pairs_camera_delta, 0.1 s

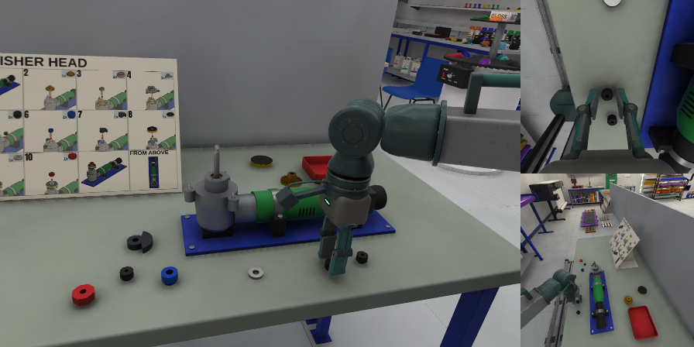R 119 139 598, -7 90 44, -27 -44 86, 30. Base. Camera 403, 7 -90 -44

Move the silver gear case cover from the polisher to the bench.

position x=+3 y=-45 z=-22 rotation rx=+0.0 ry=+0.0 rz=-0.1 grip=+23 | base forward=+0 left=+0 turn_left=+0.0
